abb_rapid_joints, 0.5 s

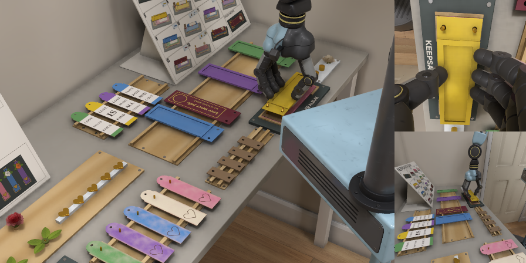R joints 4 28 7 137 -11 15 -20, 494 14 60, -1 0 -100, 84 54 0, 33, tips 0 -30 176, 30 26 178, 0 26 178, -30 26 178. Torso joints 516. Camera -551 719 853, 73 -33 -60, -41 -91 -1
MoveAbsJ [4.3,28.5,6.7,136.8,-11.2,15.5,-20.3], vmax, fine, tool0;
g_MoveTo 32.8;
Set_thumb [0.0,-29.9,176.0];
Set_index [30.3,26.1,178.3];
Set_middle [0.0,26.2,177.9];
Set_ring [-30.3,26.2,177.8];
Set_torso [515.8];

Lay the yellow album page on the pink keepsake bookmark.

MoveAbsJ [3.4,30.7,5.6,136.8,-11.9,13.1,-19.8], vmax, fine, tool0;
g_MoveTo 17.7;
Set_thumb [0.0,-21.9,174.0];
Set_index [30.3,23.1,177.3];
Set_middle [0.0,23.2,176.9];
Set_ring [-30.3,23.2,176.9];
